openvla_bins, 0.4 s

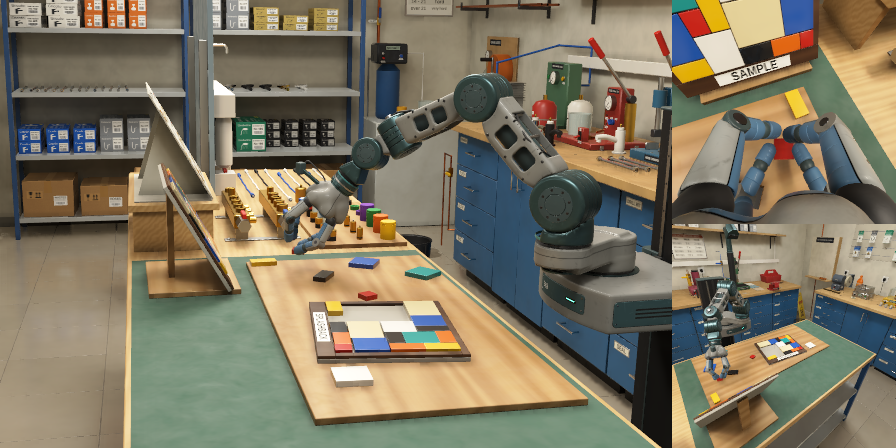R -93 36 2077, -65 72 25, 63 31 71, 28, tips 0 -18 152, 11 0 149, 0 29 157, -29 0 157. Base. Camera 563, 1 -98 -22

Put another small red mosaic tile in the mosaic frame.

152 137 75 128 72 116 59 128 118 133 145 128 136 128 146 138 110 128 138 128 128 128
